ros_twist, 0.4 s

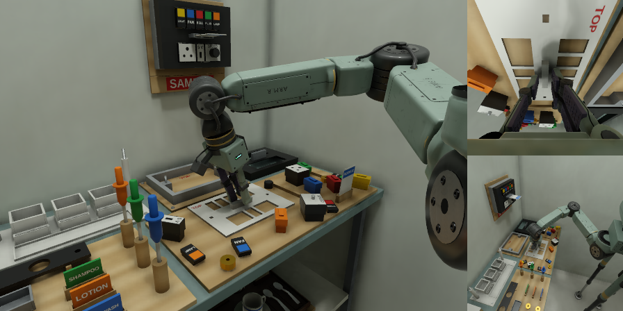R 670 -3 44, 4 -34 -94, 99 13 0, 24. Base. Camera 174 327 343, 80 -50 -32, -54 -84 -1

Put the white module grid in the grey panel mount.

twist: {linear: {x: 0.000, y: 0.002, z: -0.009}, angular: {x: 0.00, y: 0.00, z: 0.00}}
gripper: {position: 0.007}
cmd_vel: {linear: {x: 0.000, y: 0.000}, angular: {z: 0.000}}
